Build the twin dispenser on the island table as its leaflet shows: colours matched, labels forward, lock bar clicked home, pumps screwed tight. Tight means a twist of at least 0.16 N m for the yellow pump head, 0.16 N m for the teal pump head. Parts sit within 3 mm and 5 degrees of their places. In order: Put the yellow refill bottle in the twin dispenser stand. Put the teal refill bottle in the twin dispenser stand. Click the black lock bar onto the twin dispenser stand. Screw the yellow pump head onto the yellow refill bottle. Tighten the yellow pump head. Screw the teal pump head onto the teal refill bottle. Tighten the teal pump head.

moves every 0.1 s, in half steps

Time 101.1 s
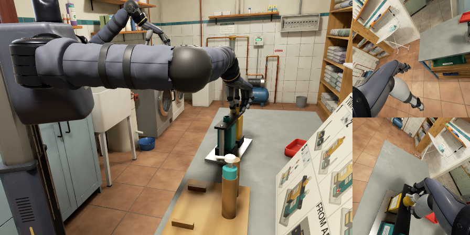C519 R550569466501600500568499573021t507528623i523565626m503563625r487557622l472559609e504518372 L475520573500600500402500480096t515512623i521394624m504394625r487393622l472396602e388519582

Rt517526492
hold
Rt518525492m501494498
hold
Rt518523492i496484495m501495498
R499498502t517522493
hold
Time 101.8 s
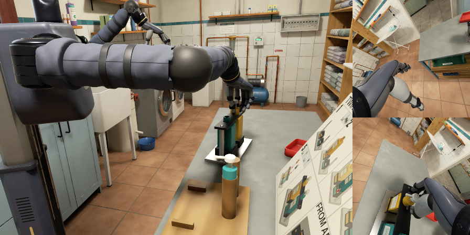C519 R550569466501600500569500572022t509528624i522565626m504563625r487557622l472559609e505518373 L475520572500600500402500480096t515512623i521394624m504394625r487393622l472396602e388519582

Rt517522493i498484495
hold
Rt517521493
Rt513518495i498487496m500496499
R498496500t506508499i498494499m500498500
Rt500499500i500501500m500501500
R500496500t500498500i500502500m500502500r500502500l500502500
Rt501497500i500503500m500503500r500504500l500504500
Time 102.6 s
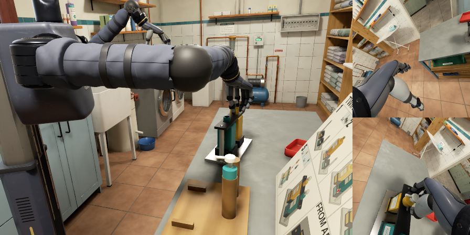C519 R550569466501600500569500572025t508525624i523567626m504565625r487558622l472559609e505518373 L475520573500600500402500480096t515512623i521394624m504394625r487393622l472396602e388519582

Rt501497500i500504500m500504500r500505500l500505500
Rt504491500i499509499m500510500r500516500l500514500
Rt505490500i499510499m500511500l500514501
Rt505493500m500509500l500513500
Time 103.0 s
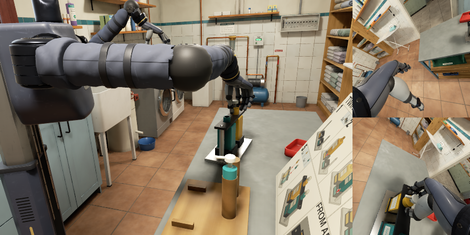C519 R550568466501600500570500572042t511518624i522575626m504574625r487572622l472572609e505518373 L475520573500600500402500480096t515512623i521394624m504394625r487393622l472396602e388519582

Rr500507500l500508500
R500502498t502500500i499501500
hold
hold
